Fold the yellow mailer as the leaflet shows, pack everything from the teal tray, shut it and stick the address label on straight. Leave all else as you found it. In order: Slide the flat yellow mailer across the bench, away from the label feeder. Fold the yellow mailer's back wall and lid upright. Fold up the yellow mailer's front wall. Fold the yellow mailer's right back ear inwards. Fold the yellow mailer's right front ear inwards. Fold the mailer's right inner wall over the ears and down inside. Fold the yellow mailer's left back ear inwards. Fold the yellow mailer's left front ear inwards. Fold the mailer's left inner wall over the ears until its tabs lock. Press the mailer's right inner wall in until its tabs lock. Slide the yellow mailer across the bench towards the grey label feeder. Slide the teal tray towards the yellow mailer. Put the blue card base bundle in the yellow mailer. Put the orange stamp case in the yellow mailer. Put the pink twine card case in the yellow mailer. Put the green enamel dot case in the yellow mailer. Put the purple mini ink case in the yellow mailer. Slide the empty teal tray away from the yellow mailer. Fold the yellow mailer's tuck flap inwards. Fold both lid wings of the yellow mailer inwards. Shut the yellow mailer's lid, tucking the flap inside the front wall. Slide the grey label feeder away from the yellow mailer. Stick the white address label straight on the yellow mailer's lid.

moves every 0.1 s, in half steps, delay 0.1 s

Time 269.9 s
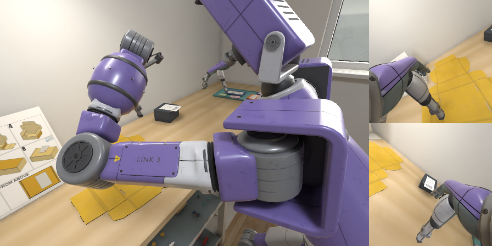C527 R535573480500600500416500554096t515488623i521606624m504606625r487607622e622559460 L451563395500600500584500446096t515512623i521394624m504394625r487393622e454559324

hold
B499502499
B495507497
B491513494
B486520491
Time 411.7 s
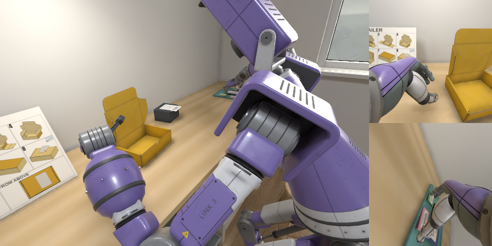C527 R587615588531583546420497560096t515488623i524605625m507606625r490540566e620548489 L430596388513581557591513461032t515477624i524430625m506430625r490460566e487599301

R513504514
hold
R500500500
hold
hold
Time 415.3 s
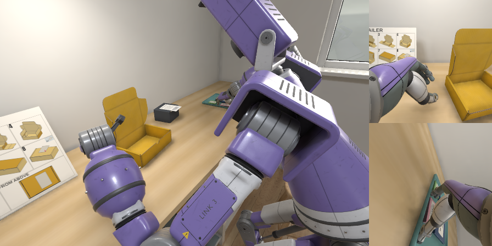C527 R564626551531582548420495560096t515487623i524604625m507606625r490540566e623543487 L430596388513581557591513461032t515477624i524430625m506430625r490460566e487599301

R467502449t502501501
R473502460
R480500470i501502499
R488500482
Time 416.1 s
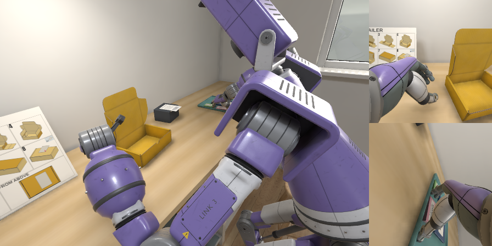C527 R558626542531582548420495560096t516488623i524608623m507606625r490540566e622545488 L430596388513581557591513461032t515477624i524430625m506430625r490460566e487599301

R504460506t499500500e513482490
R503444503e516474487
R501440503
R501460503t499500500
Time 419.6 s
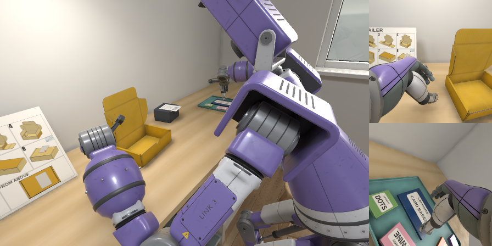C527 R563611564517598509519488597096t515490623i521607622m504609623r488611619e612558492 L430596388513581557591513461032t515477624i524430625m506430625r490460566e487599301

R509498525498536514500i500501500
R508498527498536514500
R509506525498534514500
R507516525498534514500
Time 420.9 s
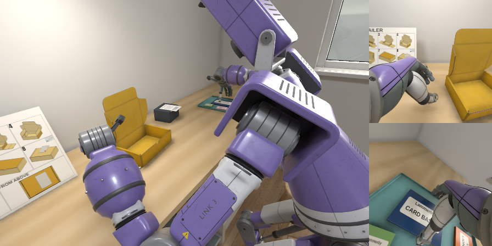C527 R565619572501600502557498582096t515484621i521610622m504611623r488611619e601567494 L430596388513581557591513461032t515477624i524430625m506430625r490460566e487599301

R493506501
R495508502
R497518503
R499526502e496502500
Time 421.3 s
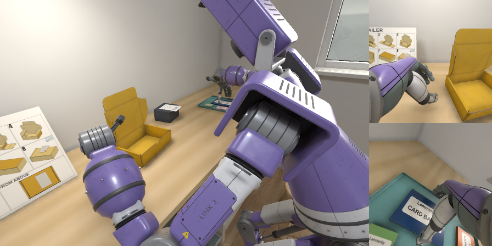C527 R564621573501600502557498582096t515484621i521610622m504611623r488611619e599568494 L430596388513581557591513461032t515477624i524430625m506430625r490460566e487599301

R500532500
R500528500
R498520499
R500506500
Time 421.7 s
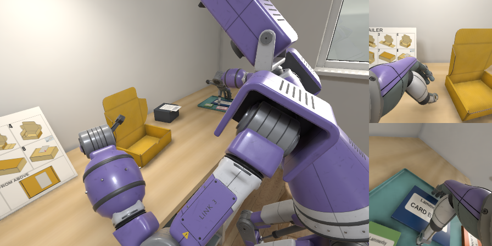C527 R564627573501600502557498582096t515484621i521610622m504611623r488611619e598570494 L430596388513581557591513461032t515477624i524430625m506430625r490460566e487599301

hold
hold
Rt500502502i500497502m500497502r500498501
Rt500505502i500495502m500495502r500496502
Ri500494503m500494502
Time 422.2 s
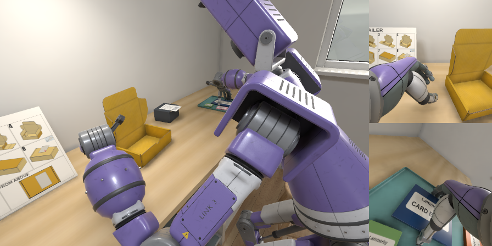C527 R564627573501600502557498582096t515484621i521609623m504610624r488610620e598569494 L430596388513581557591513461032t515477624i524430625m506430625r490460566e487599301

Rt500507503i500495502m500494501r500496502
R500504500t500505502i500502499r500496501
Rt500501501m500495501r500494500
R500504500
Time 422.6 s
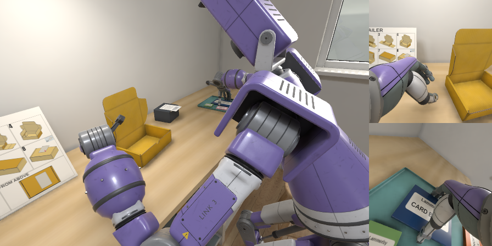C527 R564627573501600502557497582096t515487623i521606624m504606625r488605622e599569494 L430596388513581557591513461032t515477624i524430625m506430625r490460566e487599301

R500502500m500494500r500501500
hold
Rm500499500
Rt500509503i500496501m500499501r500499500
Rt500515504i500493502m500497501
Rt500519505i500491503m500495501r500497501
Rt500518504r500497501
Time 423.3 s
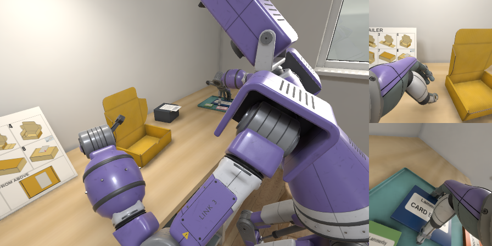C527 R564627573501600502557497582096t515487623i521603625m504604625r488604621e599569494 L430596388513581557591513461032t515477624i524430625m506430625r490460566e487599301

Rm500494501
Rt500517504r500499500
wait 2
R500500500
R500494500
R500482500
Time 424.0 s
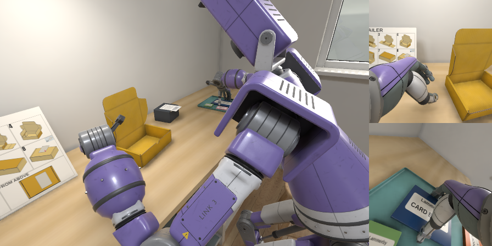C527 R564627573501600502557498582096t515487623i521604625m504604625r488604622e599569494 L430596388513581557591513461032t515477624i524430625m506430625r490460566e487599301

R500466500
R498444499
R495428496500498500500
R483426478500492500500t500516504r500498501
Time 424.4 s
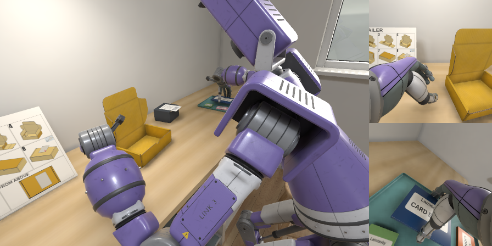C527 R564618573501600502557498582096t515488623i521604625m504604625r488604622e600567494 L430596388513581557591513461032t515477624i524430625m506430625r490460566e487599301

R469438456500484500500
R454460435500478500500
R441480419498472499500
R435492412498470499500
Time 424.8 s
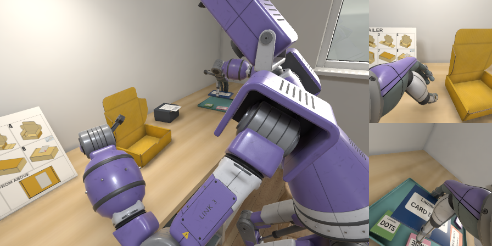C527 R556607562501600503546497589096t515487623i521604625m504604625r488603622e605562494 L430596388513581557591513461032t515477624i524430625m506430625r490460566e487599301

R435494412497470501500
R435496412497470501500
R434496409497468501500
R431496406498468499500e490504502
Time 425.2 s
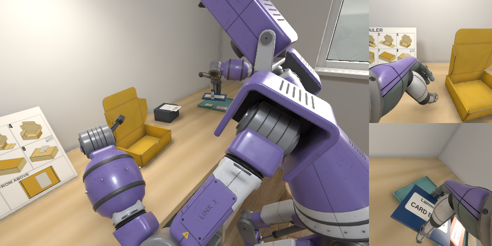C527 R541605541500600503523497597096t515488623i521604625m504604625r488603622e608561494 L430596388513581557591513461032t515477624i524430625m506430625r490460566e487599301

R434496409498470499500
R434496409497470501500
R432496408497468501500
R433494411500468500500
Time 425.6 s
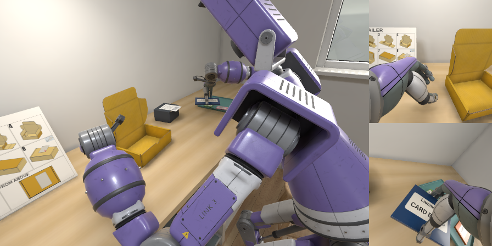C527 R529604525500600502504498600096t515488623i521604625m504603625r488603622e604563494 L430596388513581557591513461032t515477624i524430625m506430625r490460566e487599301

R432494410500468500500
R435496412498470499500e449528502
R434494409498470499500e441524501
R435494412500470500500
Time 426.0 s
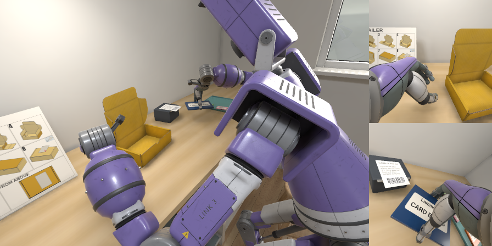C527 R515603506500600502481498598096t515488623i521604625m504603625r488603622e595569495 L430596388513581557591513461032t515477624i524430625m506430625r490460566e487599301

R435494412499470502500
R434494409497468501500
R434496409498468499500
R433496413500470500500e422516484
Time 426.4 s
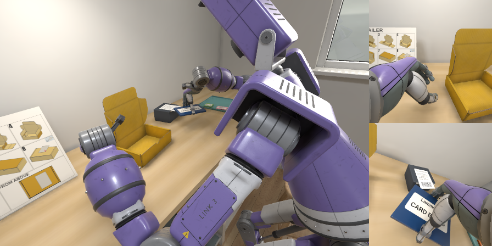C527 R499602485499600502457498590096t515488623i521604625m504603625r488603622e576576493 L430596388513581557591513461032t515477624i524430625m506430625r490460566e487599301

R430498414500470500500e420512479
R424498418500470500500t499515504r500499500e420512475
R424502422500470500500e422512469
R421504425499470502500e428506470
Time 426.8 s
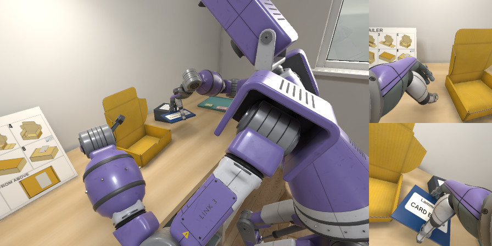C527 R486601470499600502441498580096t515488623i521604625m504603625r488603622e563578489 L430596388513581557591513461032t515477624i524430625m506430625r490460566e487599301

R418506426499470502500
R418506428499472502500
R417508430499472502500
R415506429499472502500
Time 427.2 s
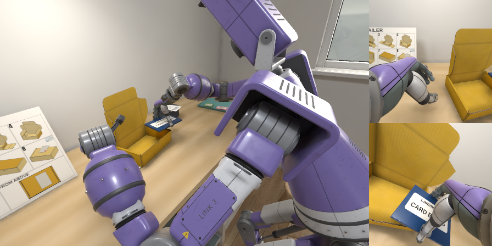C527 R469603454499600501425498566096t515488623i521604625m504604625r488603622e547579481 L430596388513581557591513461032t515477624i524430625m506430625r490460566e487599301

R417510430500472500500
R426520438499474502500e451496457
R439534448499478502500
R466550473
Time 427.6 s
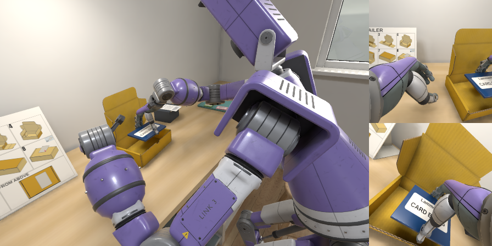C527 R452606440499600501413498550096t515488623i521604625m504604625r488603622e534578471 L430596388513581557591513461032t515477624i524430625m506430625r490460566e487599301

R487566490499496502500
R499572502
R501570503
R502554501
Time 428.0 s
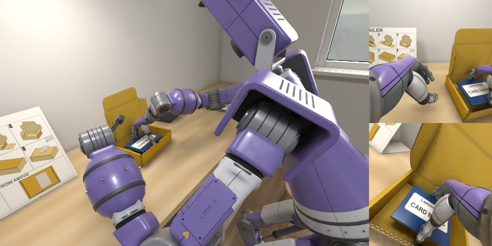C527 R449619438498600501412498547096t515488623i521604625m504604625r488603622e534584468 L430596388513581557591513461032t515477624i524430625m506430625r490460566e487599301

R502536501e506510501
R500518500
hold
hold
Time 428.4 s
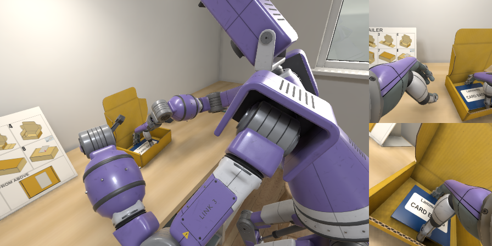C527 R449626438498600501412498547096t515488623i521604625m504604625r488603622e535587467 L430596388513581557591513461032t515477624i524430625m506430625r490460566e487599301

hold
Rt500507502i500495501m500497500
R500496500t500500499i500499500m500499500r500500501
R500484500t500499500i500501500m500501500r500501500
R500470500i500502499m500502500r500502500
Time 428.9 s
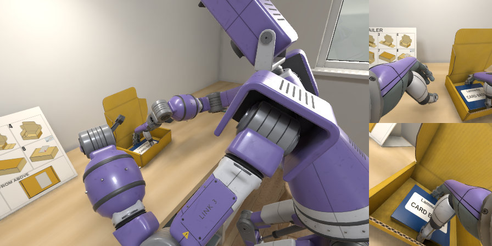C527 R449625438498600501412498547096t515486622i521604625m504604625r488604622e535587467 L430596388513581557591513461032t515477624i524430625m506430625r490460566e487599301

R500446500t500499500i500503499m500503500r500503499
R501428503t500498499i500503499m500504499r500504498
R502416501i500503499r500504498
R507420505t500500499m500502499
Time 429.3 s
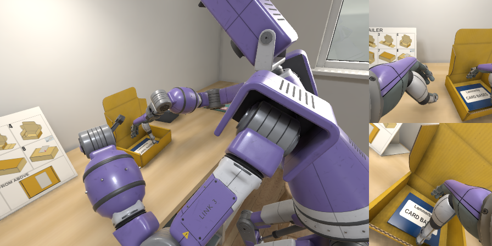C527 R449613438497600501412497547096t515484622i521607624m504607625r488607621e534583468 L430596388513581557591513461032t515477624i524430625m506430625r490460566e487599301

R533444525t500501500e515472530
R564472549501502498500
R585492562500504500500t500501501
R590500564498504499500
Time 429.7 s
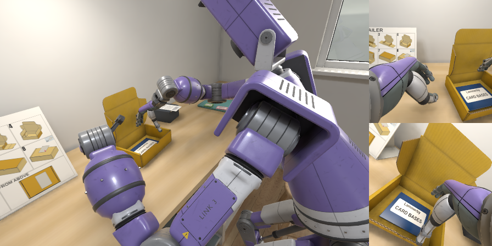C527 R458603445497600501412497548096t515485621i521608623m504609624r488609620e537578474 L430596388513581557591513461032t515477624i524430625m506430625r490460566e487599301

R591506567499504497500
R591506567501504498500e597494554
R589506566501504498500
R593504568501504498500
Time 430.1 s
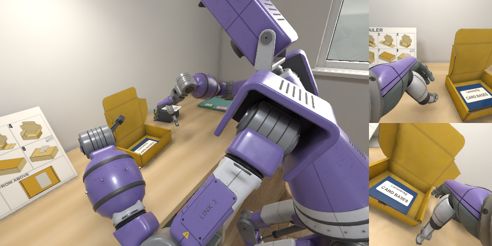C527 R477604458497600501414497550096t515485622i521608623m504609624r488609620e556579486 L430596388513581557591513461032t515477624i524430625m506430625r490460566e487599301

R591504567498504499500
R589504566498504499500
R589504566501504498500
R591502567501504498500
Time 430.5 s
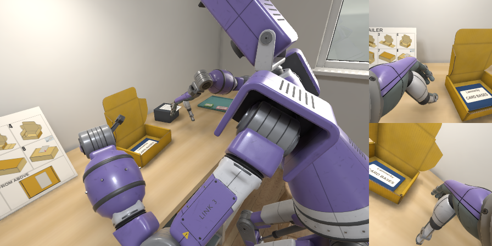C527 R498605474498600501415497553096t515485622i521608623m504609624r488609620e586573494 L430596388513581557591513461032t515477624i524430625m506430625r490460566e487599301

R591502567500504500500
R590502564498504499500
R590502564498504499500
R591502567500504500500
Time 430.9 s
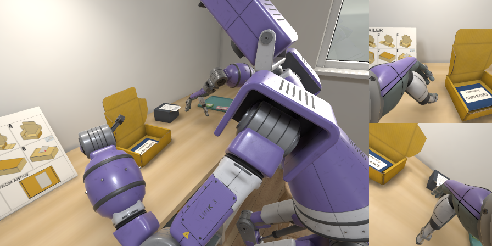C527 R518605487498600501417498555096t515485622i521608623m504609624r488609620e613556492 L430596388513581557591513461032t515477624i524430625m506430625r490460566e487599301

R589502566500504500500e593396455
R591502567500504500500e576408448
R591500567500504500500e565422445
R590502564500504500500
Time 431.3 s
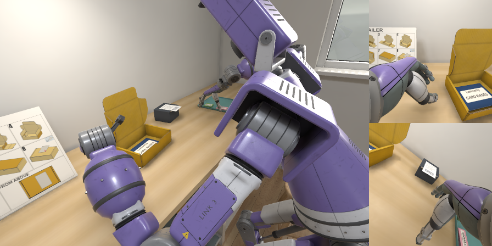C527 R534605499498600501418497557096t515485622i521608623m504609624r488609620e627540485 L430596388513581557591513461032t515477624i524430625m506430625r490460566e487599301

R589502566500504500500
R589502566500504500500
R588502563498504499500
R587502565500504500500e513466469
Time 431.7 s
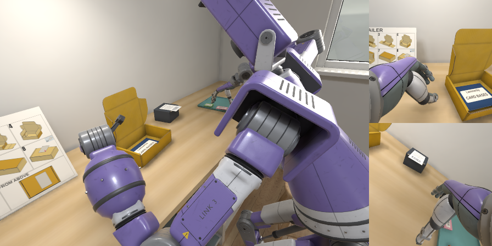C527 R553606513497600501420497559096t515485622i521608623m504609624r488609620e636526474 L430596388513581557591513461032t515477624i524430625m506430625r490460566e487599301

R590502569501504498500e519490476
R591502567501504498500e532518477
R590502564500504500500
R588502563
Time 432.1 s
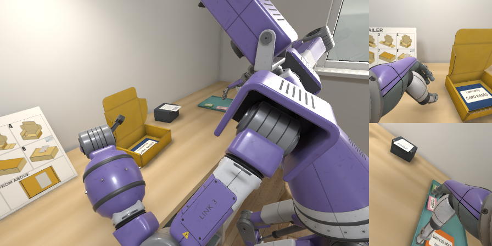C527 R572606527498600501422498562096t515485622i521608623m504609624r488609620e640524468 L430596388513581557591513461032t515477624i524430625m506430625r490460566e487599301

R583506559500502500500
R576514556501502498500
R561528545501502498500
R541542531501502498500
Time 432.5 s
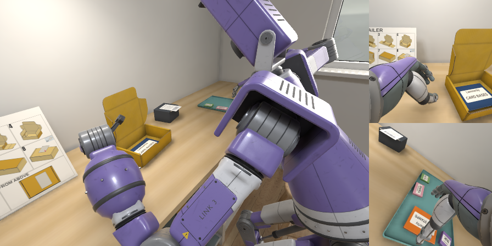C527 R590609540497600501423497563096t515485622i521608623m504609624r488609620e646536466 L430596388513581557591513461032t515477624i524430625m506430625r490460566e487599301

R522552516
R507554505
R500534500
hold
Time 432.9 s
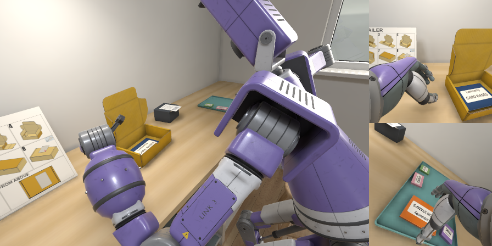C527 R593619542498600501423498564096t515485622i521608623m504609624r488609620e646540468 L430596388513581557591513461032t515477624i524430625m506430625r490460566e487599301

R501502498
hold
R500500500t500504501i500497501m500497501r500498501
R497500501t500509502i500491502m500491501r500493501
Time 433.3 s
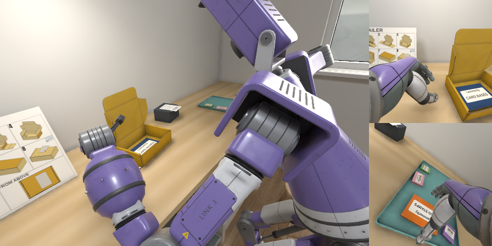C527 R593619542498600501423498564096t515485622i521608623m504609624r488609620e645541468 L430596388513581557591513461032t515477624i524430625m506430625r490460566e487599301

R496504500t500512502i500488502m500488501r500489501
R496506500t500508501i500492501m500494500r500493501
R496506500t500505500i500495500m500495500r500494500
R496504500t500504501m500499500r500496500
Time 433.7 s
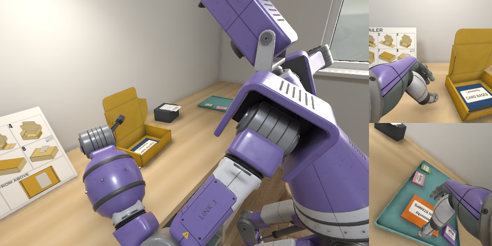C527 R593620542498600501423497564085t515497624i521596625m504598625r488599622e645541469 L430596388513581557591513461032t515477624i524430625m506430625r490460566e487599301

R496506500t500509501i500495501m500497500
R497514501t500501500i500500501
R499526502i500501500
R500532500t500496499
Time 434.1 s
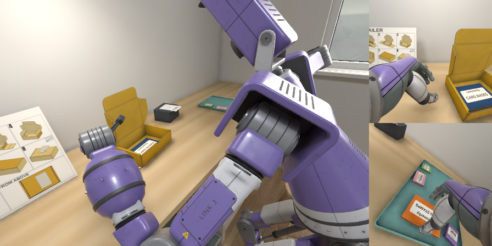C527 R592623542498600501423498564079t515501625i521594626m504595625r488596621e644542470 L430596388513581557591513461032t515477624i524430625m506430625r490460566e487599301

R498528499
R500518500
hold
hold
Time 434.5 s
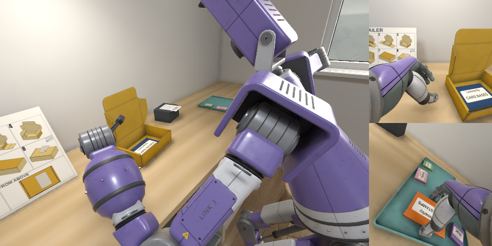C527 R592626542498600501423498564082t515499624i521595625m504595625r488596621e643544471 L430596388513581557591513461032t515477624i524430625m506430625r490460566e487599301

hold
Rt499505501i500497500m500497500r500497500
R501504498t499508501i500495500m500495500r500494500
Ri500495500m500495500
Rt500506500i500495500m500495500r500495500
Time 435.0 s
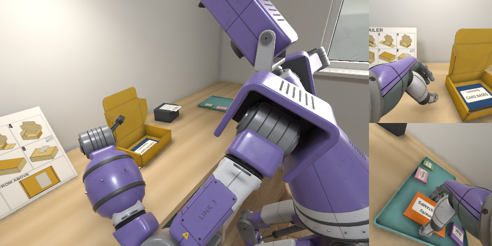C527 R592626542499600501423498564078t515500624i521592625m504593625r488593621e643543471 L430596388513581557591513461032t515477624i524430625m506430625r490460566e487599301

R500502500i500495500m500495500r500495500
Ri500495500m500495500r500495500
Rt499501500i500499500m500499500r500499500
Rt500508501i500498500
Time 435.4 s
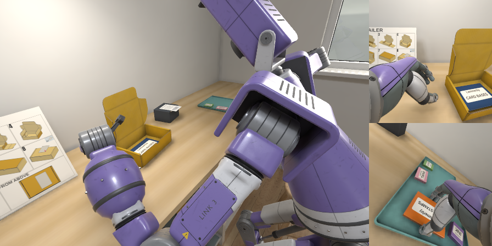C527 R592626542498600501423498564072t516500624i521587625m504588625r488587621e644543471 L430596388513581557591513461032t515477624i524430625m506430625r490460566e487599301

Rt500515501i500495500m500499500r500499500
Rt500519500i500492500m500497499
Rm500496500r500498500
Ri500492500
Ri500491500m500495500r500497500
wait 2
R498498499
R500492500
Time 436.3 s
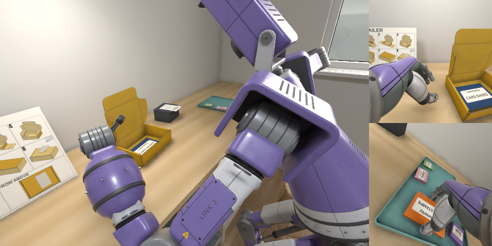C527 R592626542498600501423498564070t515502624i521587625m504588625r488587621e644543471 L430596388513581557591513461032t515477624i524430625m506430625r490460566e487599301

R500480500
R500468500
R500446500
R495430496
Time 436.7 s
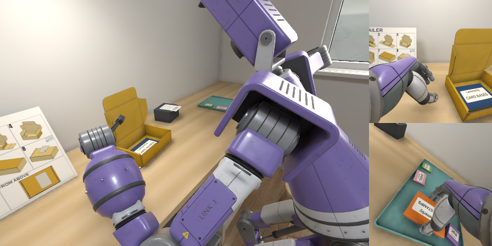C527 R592621542498600501423498564070t515502624i521587625m504588625r488587621e644542470 L430596388513581557591513461032t515477624i524430625m506430625r490460566e487599301

R478426484500498500500
R457438469
R436460451500498500500
R423482441499496502500
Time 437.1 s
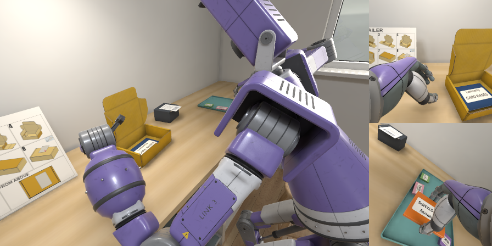C527 R586607538498600502423497563070t515502624i521587625m504588625r488587621e645534466 L430596388513581557591513461032t515477624i524430625m506430625r490460566e487599301

R414494435499496502500
R413498435500496500500
R413498433500496500500
R412498432499496502500e462472523
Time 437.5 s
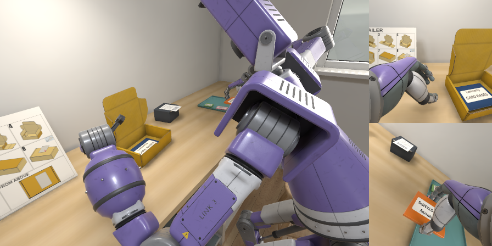C527 R568606524499600502421498561070t515502624i521587625m504588625r488587621e640523468 L430596388513581557591513461032t515477624i524430625m506430625r490460566e487599301

R410500431497496501500e478508527
R411500434e489538532
R413498435499498502500
R411496434501496503500
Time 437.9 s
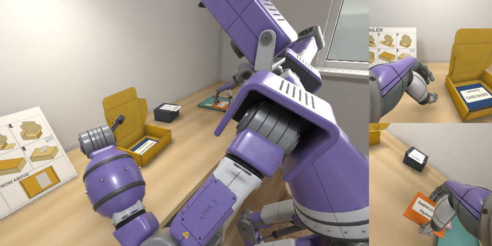C527 R549606510498600501419498559070t515502624i521587625m504588625r488587621e634523474 L430596388513581557591513461032t515477624i524430625m506430625r490460566e487599301

R414496435
R413498433499496502500
R413498435500496500500
R412498432500496500500
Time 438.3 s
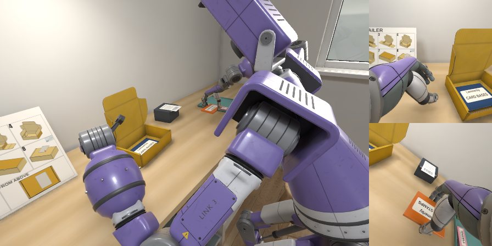C527 R531605496497600501418497557070t515502624i521587625m504588625r488587621e628536483 L430596388513581557591513461032t515477624i524430625m506430625r490460566e487599301

R412498432500496500500
R414498435500496500500e393616533
R413498435500496500500
R412498432500496500500
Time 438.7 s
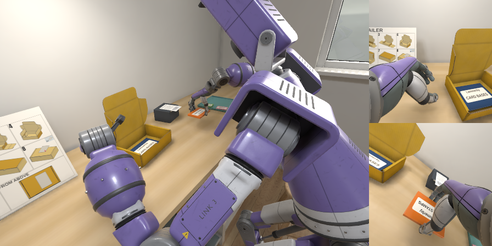C527 R513605483497600501416497555070t515502624i521587625m504588625r488587621e609560493 L430596388513581557591513461032t515477624i524430625m506430625r490460566e487599301

R412500430500496500500
R413500433500496500500
R413500433500496500500
R413500433502496501500
